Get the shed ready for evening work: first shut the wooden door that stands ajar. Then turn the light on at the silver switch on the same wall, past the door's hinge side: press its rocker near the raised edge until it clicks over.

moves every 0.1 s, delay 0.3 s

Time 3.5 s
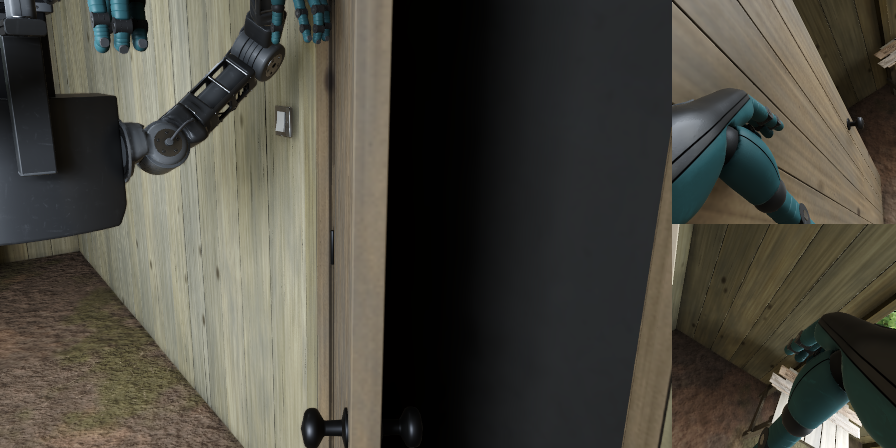C515 R445493402501600500557500418096t515488623i521606624m504606625r487607622e360494451 L483488510500600500443500582096t515512623i521394624m504394625r487393622e456493602

hold
L499503497500500499500
L498507492500501496500
L497515483501503492500
L496524475501504488500
L496531469502505485500
L497534467502506483500
L501533468502507482500
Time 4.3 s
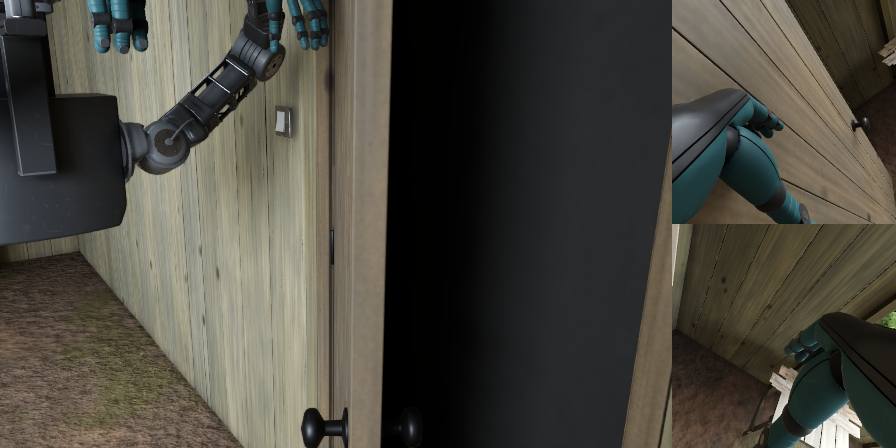C515 R445493402501600500557500418096t515488623i521606624m504606625r487607622e360494451 L483495503511599501447505584096t515512623i521394624m504394625r487393622e457494601

L505530472501507482500
L510525479501506483500
L515519485501505484500
L517513491501505487500
L518508496501504489500
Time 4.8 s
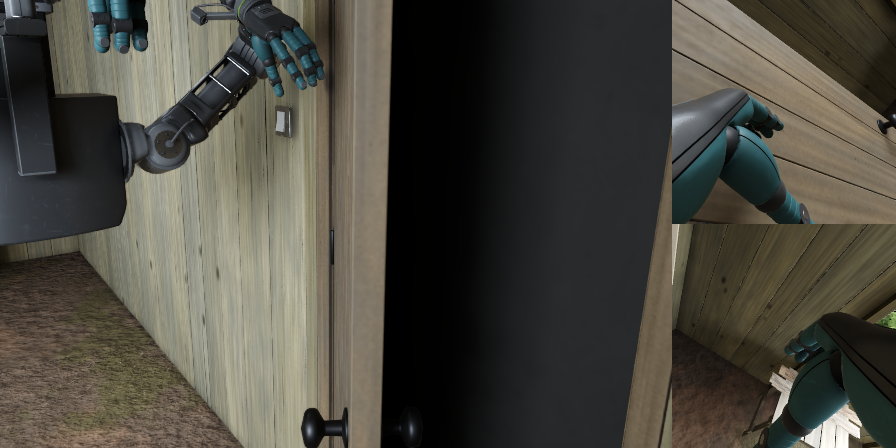C515 R445493402501600500557500418096t515488623i521606624m504606625r487607622e360494451 L485511488543590501461517590096t515512623i521394624m504394625r487393622e458492598

L522505498501501491500
L527503499500497493500
L533503500500494494500
L538503501501491494500r497497500
L538502501501490494500r497497500
